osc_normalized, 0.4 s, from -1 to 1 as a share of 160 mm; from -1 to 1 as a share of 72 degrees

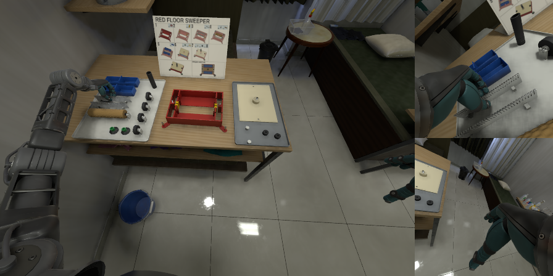R 450 -410 1077, -1 0 -100, 96 -29 -1, 96, tips 15 -12 123, 21 106 124, 4 106 125, -13 107 122. L 591 707 881, 0 1 -100, -97 -26 0, 17, tips 15 -31 125, 23 -63 125, 6 -62 125, -10 -40 66. Base. Head 19 61. Camera 222 21 1445, 45 15 -88, 32 -95 0

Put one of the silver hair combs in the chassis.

[0.000, 0.000, 0.000, 0.000, 0.000, 0.000, -1.00, 0.000, 0.000, 0.000, 0.000, 0.000, 0.000, 0.000, 0.000, 0.000, 0.000, 0.000, 0.000, 0.003, -0.004, -0.005, 0.000, 0.000, 0.000, 0.87, 0.000, -0.045, 0.000, -0.002, 0.032, -0.001, 0.000, 0.026, 0.000, 0.000, 0.000, 0.000, 0.000, 0.000, 0.000, 0.000, 0.000]
